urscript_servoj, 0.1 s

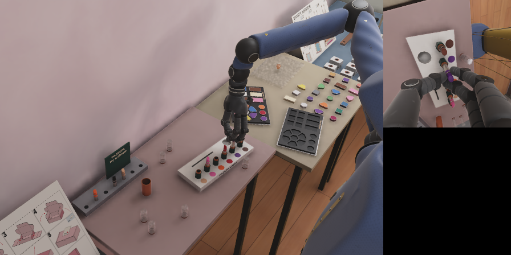R joints 116 59 -119 120 -68 24 -5, 604 -295 100, -16 29 -94, -89 37 27, 0, tips 0 -11 175, 15 15 178, -15 0 174. Torso joints 622. Camera 105 819 1211, 39 -64 -66, -83 -56 4
servoj([2.0222, 1.0309, -2.0827, 2.0900, -1.1843, 0.4270, -0.0814])
rq_move(255)
set_thumb([0.000, -0.011, 0.175])
set_index([0.015, 0.015, 0.178])
set_middle([-0.015, 0.000, 0.174])
set_torso([0.622])

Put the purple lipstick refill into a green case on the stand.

servoj([2.0145, 1.0318, -2.0844, 2.0916, -1.1789, 0.4185, -0.0816])
set_thumb([0.000, 0.008, 0.166])
set_index([0.015, -0.010, 0.166])
set_middle([-0.015, -0.008, 0.169])
